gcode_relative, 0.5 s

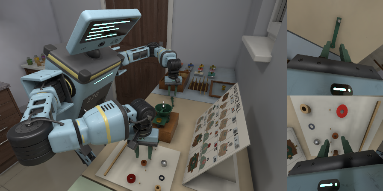R 509 -244 68, 0 0 -100, -96 -26 0, 39. L 473 320 59, 0 0 -100, -94 -34 0, 30. Base. Camera 704 -645 577, -37 80 -48, 91 41 -3

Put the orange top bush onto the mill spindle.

T1 G91 G1 X-0.6 Y-0.6 Z-18.2
